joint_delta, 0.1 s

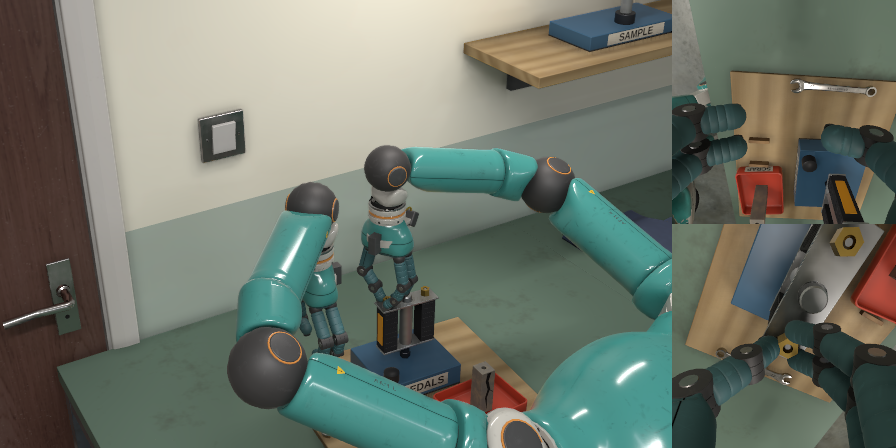R joints 134 35 -70 76 108 -104 -121, 492 35 1057, -1 1 -100, -97 -26 1, 3, tips 0 -11 145, 12 9 146, -12 10 147. L joints 153 82 -99 107 -57 97 40, 438 234 1082, 0 1 -100, 97 -26 0, 46, tips 0 32 129, 12 -31 131, -12 -31 131. Torso joints 386. Base. Camera -500 986 1962, 67 -57 -49, -65 -76 -1

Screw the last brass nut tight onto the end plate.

R511510480507515515692497t500506498i500496499m500493498 L501500500500500500500500t500500501i500500500m500500500 B500500500
